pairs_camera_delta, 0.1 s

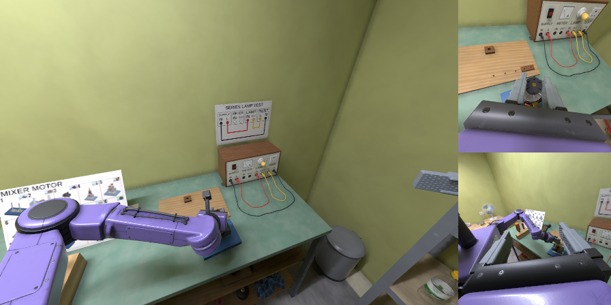R 265 65 186, -91 -14 39, 41 -46 79, 94. L -47 233 619, 9 9 99, 99 5 -10, 33. Base. Camera 1514, 0 -87 -50

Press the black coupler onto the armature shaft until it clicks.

R: position x=+0 y=+0 z=+0 | L: position x=+0 y=-2 z=-1 rotation rx=+0.1 ry=-0.2 rz=+0.2 grip=-10 | base forward=+0 left=+0 turn_left=+0.0
